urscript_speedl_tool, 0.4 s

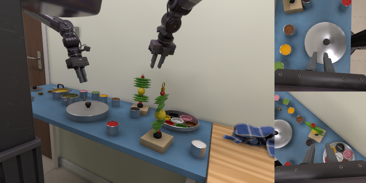R 98 86 802, -16 89 42, 94 0 35, 29. L -274 198 855, 35 92 -17, -46 1 -89, 17. Base. Camera 1188, 2 27 96, 100 -7 0

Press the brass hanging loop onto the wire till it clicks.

speedl(in_tool([-0.099, 0.036, -0.091, -0.21, 0.19, 0.38]), a=5) # right
rq_move(188) # right
speedl(in_tool([-0.098, -0.075, 0.013, -0.21, -0.33, 0.59]), a=5) # left
rq_move(216) # left
set_base([0.000, 0.000, 0.000])
